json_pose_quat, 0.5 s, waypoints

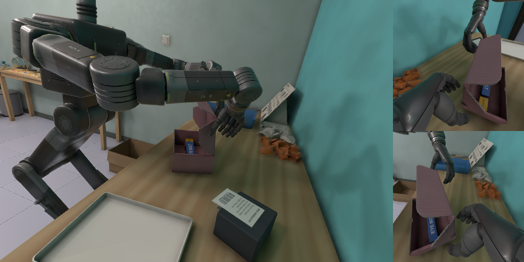R 548 -72 183, -43 7 -90, 39 91 -12, 65, tips 15 6 124, 21 87 126, 4 87 126, -13 87 121, -27 89 109. L 473 167 183, -32 -31 -90, -85 52 11, 66, tips 15 -6 125, 21 -87 126, 4 -87 125, -13 -87 122, -28 -90 109. Base. Camera 581 -698 423, -15 92 -37, 97 21 12
{"right": {"position": [0.548, -0.072, 0.183], "rotation": [0.225, -0.208, -0.952, 0.011], "gripper": 0.065, "thumb": [0.015, 0.006, 0.124], "index": [0.021, 0.087, 0.126], "middle": [0.004, 0.087, 0.126], "ring": [-0.013, 0.087, 0.121], "little": [-0.027, 0.089, 0.109]}, "left": {"position": [0.473, 0.167, 0.183], "rotation": [0.221, 0.485, -0.844, 0.059], "gripper": 0.066, "thumb": [0.015, -0.006, 0.125], "index": [0.021, -0.087, 0.126], "middle": [0.004, -0.087, 0.125], "ring": [-0.013, -0.087, 0.122], "little": [-0.028, -0.090, 0.109]}, "base": [0.000, 0.000, 0.000]}

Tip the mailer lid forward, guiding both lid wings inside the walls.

{"right": {"position": [0.517, -0.037, 0.178], "rotation": [0.200, -0.205, -0.958, -0.005], "gripper": 0.064, "middle": [0.004, 0.086, 0.126]}, "left": {"position": [0.468, 0.120, 0.178], "rotation": [0.188, 0.486, -0.851, 0.068], "gripper": 0.065, "little": [-0.028, -0.089, 0.109]}}
